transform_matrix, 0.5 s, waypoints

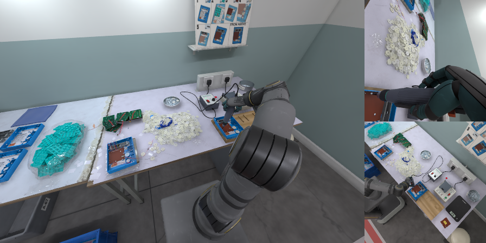R 399 -235 183, 38 -26 -89, 64 77 5, 31, tips 12 14 105, 20 58 105, 5 58 106. Base. Head -17 45. Camera 17 134 573, 68 -21 -71, -29 -96 0
matrix: -0.668 0.642 0.377 0.399 0.590 0.765 -0.259 -0.235 -0.455 0.050 -0.889 0.183; gripper: 0.031; thumb: 0.012 0.014 0.105; index: 0.020 0.058 0.105; middle: 0.005 0.058 0.106
base: 0.000 0.000 0.000
head: -0.298 0.787

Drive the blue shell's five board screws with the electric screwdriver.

matrix: -0.668 0.642 0.376 0.398 0.590 0.765 -0.258 -0.235 -0.454 0.049 -0.890 0.179; gripper: 0.016; thumb: 0.015 0.030 0.102; index: 0.018 0.050 0.103; middle: 0.005 0.051 0.103
